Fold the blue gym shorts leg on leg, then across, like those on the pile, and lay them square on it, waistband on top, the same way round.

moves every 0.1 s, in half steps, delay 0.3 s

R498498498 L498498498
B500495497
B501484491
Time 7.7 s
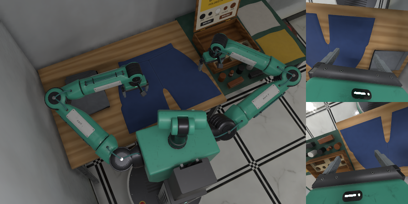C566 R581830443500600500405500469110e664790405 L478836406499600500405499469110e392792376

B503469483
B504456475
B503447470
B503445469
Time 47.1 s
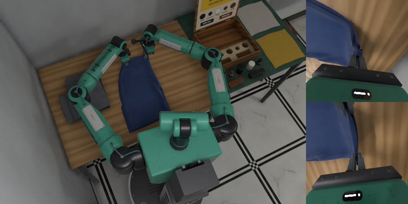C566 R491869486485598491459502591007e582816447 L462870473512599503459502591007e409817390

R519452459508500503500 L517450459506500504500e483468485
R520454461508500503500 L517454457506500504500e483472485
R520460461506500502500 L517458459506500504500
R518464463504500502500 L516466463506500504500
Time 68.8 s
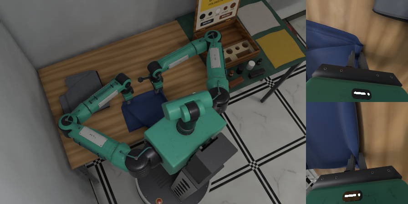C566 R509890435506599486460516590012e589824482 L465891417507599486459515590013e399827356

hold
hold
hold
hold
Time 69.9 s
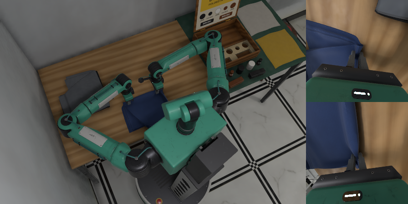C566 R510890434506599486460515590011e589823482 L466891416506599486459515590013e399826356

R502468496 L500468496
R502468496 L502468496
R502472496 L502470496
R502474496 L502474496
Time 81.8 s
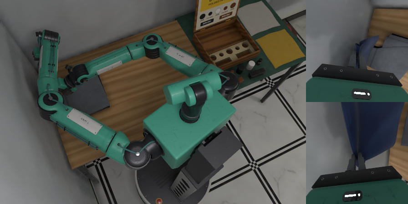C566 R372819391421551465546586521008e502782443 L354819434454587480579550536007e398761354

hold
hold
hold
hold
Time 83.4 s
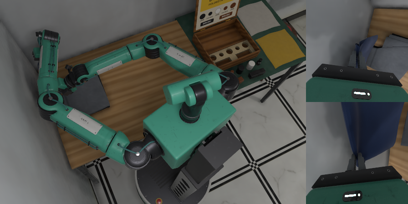C566 R372819391421551465546586521008e502782443 L354819434454587480579550536007e398761354

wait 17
R508498498 L506498502
R510508497 L506508502
R512518499 L508520502e505512516
R514526501 L510528503e505516516
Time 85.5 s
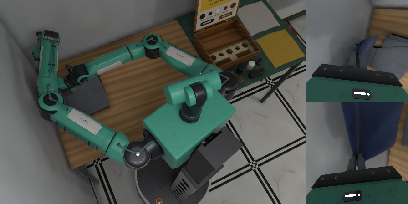C566 R372819391421551465546586521008e502782443 L354819434454587480579550536007e398761354

R516530503 L512530505e505520516
R520534505500500500500 L514534505e505524518
R524538505 L518538507500500502500e507526520
R526540506500500498500 L523542509e509524521
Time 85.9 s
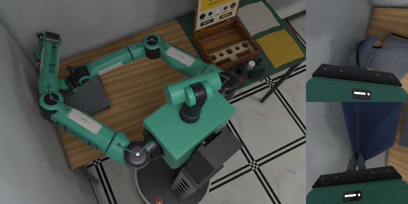C566 R373823391421551465546586521008e503784444 L355823435454587480579550536007e398762355

R529544508 L527544510
R533546508502500498500 L533544512500500502500
R535544508502500498500 L535544514
R535542510502498498500 L535540514
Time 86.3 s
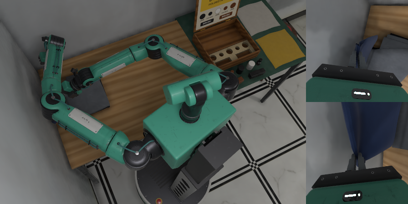C566 R377832393422551465547586521008e506788446 L358832436454586479578551536007e399766357

R535538512502498498500 L535538514500500502500
R537534512500500498500 L535534514
R539532512500500498500 L537532514498500502500
R537530512500500498500e519510517 L537528514
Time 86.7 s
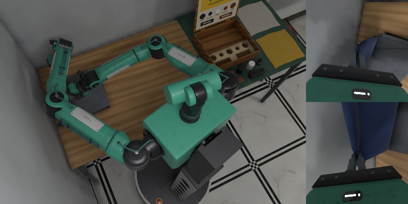C566 R383842395423553466549585522008e510793450 L364842439453586479578551536007e400771360

R535526512502500498500 L535526514
R535524510 L533524514500500502500
R535520510500500498500 L533520514e522512529
R533518510500500498500 L531516512500502502500
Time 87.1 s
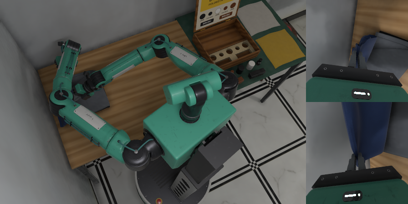C566 R390850399424555466550584522008e515796454 L372850442452585478577553535007e403776364

R529514508500500498500 L529510512500502502500
R518506503 L518506505
R508500500
hold
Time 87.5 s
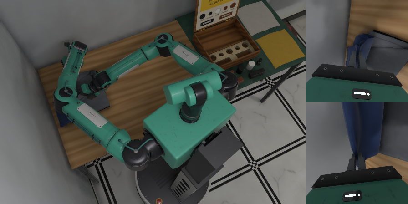C566 R396855401424556466551583523008e520799457 L378855445451584478577553535007e406778368

hold
hold
hold
R512504501 L510504503
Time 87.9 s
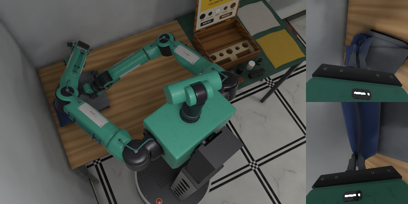C566 R398856402425557466552582523008e521800458 L380856446451584478577554535007e407779369

R520512505502500498500 L519512509
R527518508 L527518512498500502500
R531522510500500498500 L529520512
R533524512500500498500e515502511 L531522514500500502500
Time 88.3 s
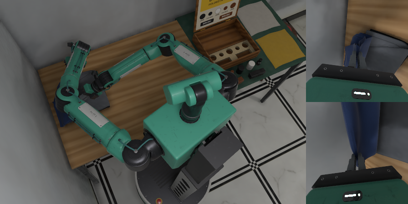C566 R399857403425557467552582523008e522800459 L381857447451584478577554535007e408779370

R533526512502500496500e517500511 L533526514500500502500
R535528512e519506511 L535528514
R537530512502500498500e521510511 L535528516500500504500
R537532514502500496500e521510511 L537530516
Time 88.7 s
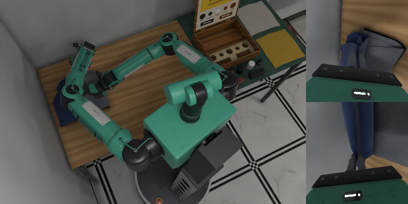C566 R405862406426559467554581524008e526802461 L387862450450584478576555535007e411783374

R537532514 L537532516498502502500
R535532512500500496500 L535530514498502502500
R535530510502498496500 L535530512
R533528510 L533526512500500502500
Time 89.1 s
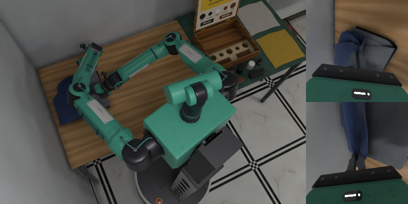C566 R413870409428561468556579525008e531805464 L394869453449583477575556535007e417787379

R531526510502500498500 L531526512
R529524510e512504505 L529524512500500502500
R527522508500500498500 L527520510
R524518507500500498500 L524518507500500502500
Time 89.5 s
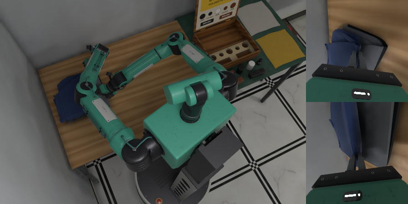C566 R419876412429563468557578526008e536807466 L401876456447582476574558534007e424793383

R522516505 L520514505
R514508501 L512508503
L508504502500502500500
R502500498502500498500
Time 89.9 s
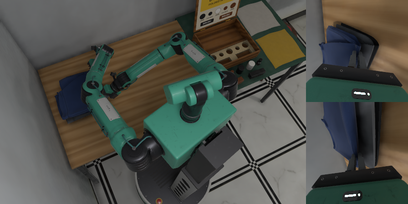C566 R424881414430564468558577526008e540809467 L406881459446581476573559534007e430797386

hold
hold
hold
R504496498 L506498498
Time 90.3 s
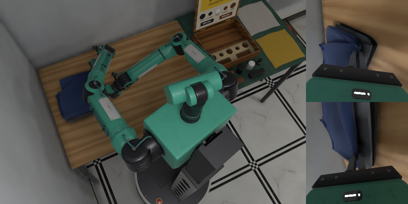C566 R425882415430564469559577526008e542810468 L407881459445580476573560533007e432798387

R508494498 L508496498
R512492499 L510494499
R514494499 L512494499
R516496501 L514496501
R516498501500500498500 L512498501
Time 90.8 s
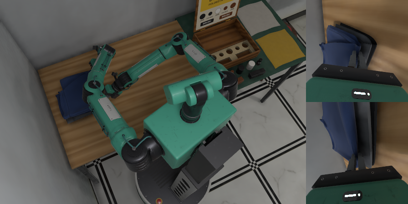C566 R426881415430564469559577527008e542810468 L408881459445580476573560533007e431798387

R516498501 L512498501
R514498503500500498500 L512498503
R514498503 L512498503
R512498503e496486504 L510500503
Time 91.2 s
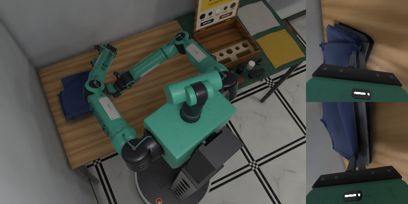C566 R429881416430565469559576527008e545810469 L410880460446581476573559533007e432798388

hold
hold
R502500496502500498500
hold
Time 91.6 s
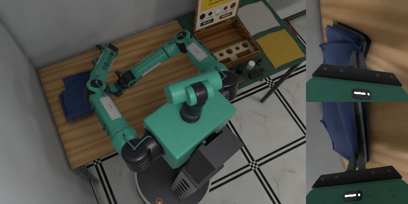C566 R431881417431565469559576527008e547809470 L412881461446581476573559533007e433798389

R502498496500500500500 L502496498
R502498496500500500505 L502498498500500498503
R504498498 L502496498
R504494498500500500507 L502494498500500500510
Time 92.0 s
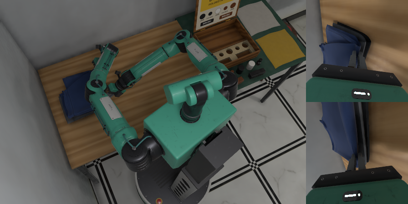C566 R431881417431566469560575527008e546808470 L412881461446581476573559533007e434798389

R504490498 L502490498
R504490498500500500509 L504492498500500500508
R504490500 L506492500
R508490502500500500505 L508492502500500500505
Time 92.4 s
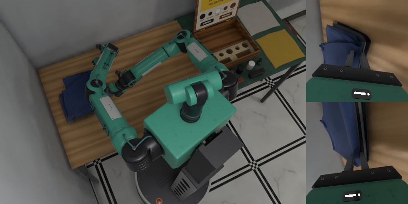C566 R432880417431566469560575527020e547809470 L412880461446581476574559533020e434798389

R512490503 L512490501
R516490505502500498500 L516488503
R525488509502500496500 L522484507502500498500e515492513
R531486510502500496505 L529482510502500498505
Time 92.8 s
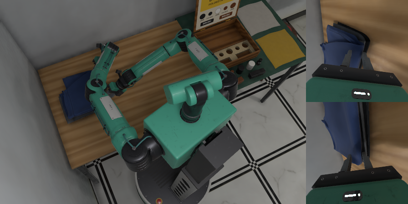C566 R433878417431566469560575527034e548808471 L414879462446581476574559533034e434797389

R535484512502500496500e519472515 L533480512502500498500
R535484510502500496503e517468515 L535480510502500496503
R535484508504500494500e515470513 L532478506502500494500
R536482506503500490503e515468513 L534478504504500494503
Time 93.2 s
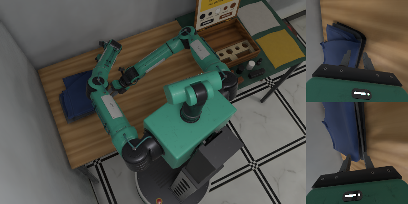C566 R438876420433568470562574528039e552805474 L419876464447582477574558534039e436795391

R536480504503500490500 L534478504504500494500
R536480502505498492500 L534476502503500492503
R536478500505498492500 L536476500503500492500
R536476500503500490505 L536474498504500494500
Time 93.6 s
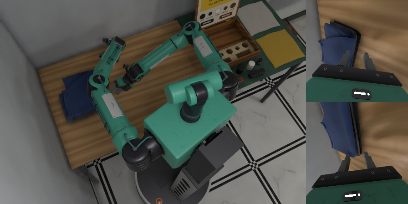C566 R446872423437572472566569529045e557799477 L426872466451584478577554535045e437793392

R534478498503500490500 L536476498502500494500
R532478498503500492500 L532476498502500494500
R522486497e506482504 L520484497
Re500488502 L506492498500500498503
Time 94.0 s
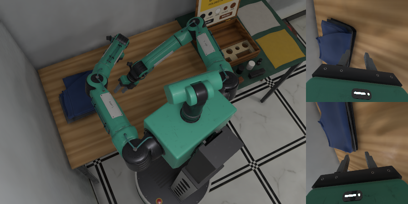C566 R454868423442577474570564531050e561793479 L434867467455587480579549536048e435790392

L500500496500500500500
hold
hold
hold
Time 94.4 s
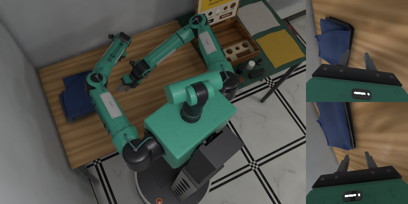C566 R458866423444579475572562532050e564790480 L438864467457588481581547536051e435788392

hold
hold
hold
L500496496
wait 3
R514494499502498498503 L510494495502498498503
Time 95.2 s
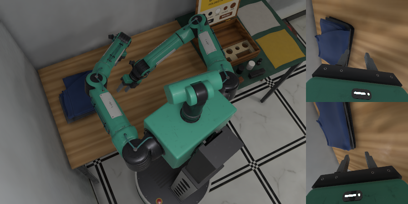C566 R457866423444579475572562532050e564789480 L438864467457588481580547536051e435788392

R530488500504496494509 L524488495502496496508
R546484503505494492500 L534482492504494494500
R554482505505492492507e529464508 L542480491504492494508
R562480504505492490500e537460508 L545476489504490494500e502490502
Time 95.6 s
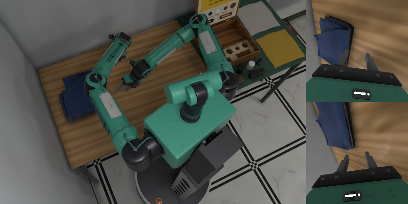C566 R459865424445580475572561533059e564789481 L439864466458589481580546537059e435788392

R568480506505490490508e541460508 L553474489505490492507e502488502
R575478507507490488500e546458505 L555472489505490490500e500490500
R577476507507490488507e548462505 L555474489505490490507
R574476505507490488500e550464501 L555474489505490492500e504502502
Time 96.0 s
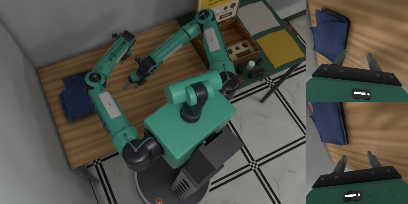C566 R472861425452584475574554540074e571782482 L448859465463591481580541544074e434786392

R573478508507490488505e548466499 L553474489503490492506e506496504
R564480506505490488500e542470497 L547478489503492492500
R556482505505492490504 L541478489503492492503
R548484503505494492500 L536482492504494494500
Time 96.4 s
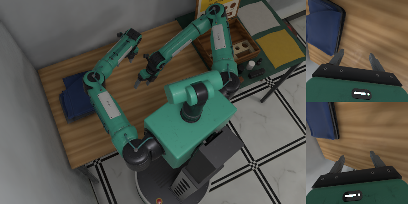C566 R488856427461589477575545548086e583773483 L461854463471594483579534551087e434784391

R536488502504494494500 L526486492502496496500
R520492501502496496500 L516490495
L504496496500498498500
hold
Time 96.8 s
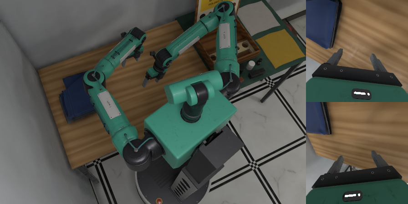C566 R500853429468592478575539554090e592768483 L469850462477596484578528556090e434783392

hold
L500498498
hold
hold
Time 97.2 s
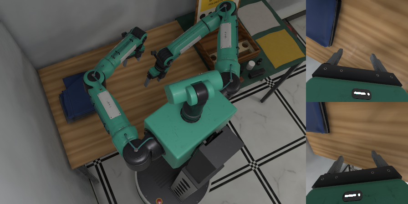C566 R502852429470593478575537555090e594767482 L470850462478596483577528557090e434783392

hold
hold
hold
hold
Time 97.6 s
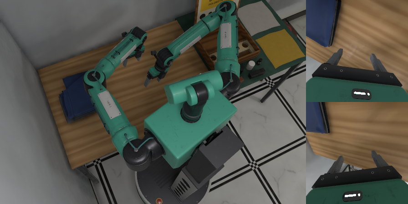C566 R502852429470593478575538555090e594767482 L471850462478596483577528557090e434783392

hold
hold
hold
hold
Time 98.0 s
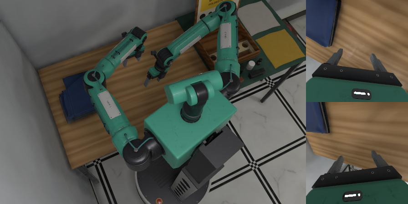C566 R502852429470593478575538555090e594767482 L471850462478596483577528557090e434783392

hold
hold
hold
hold
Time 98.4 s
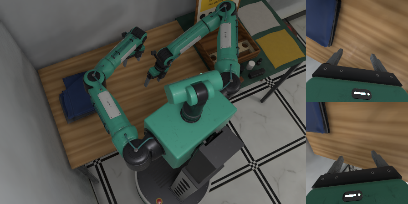C566 R502852429470593478575538555090e594767482 L471850462478596483577528557090e434783392

done
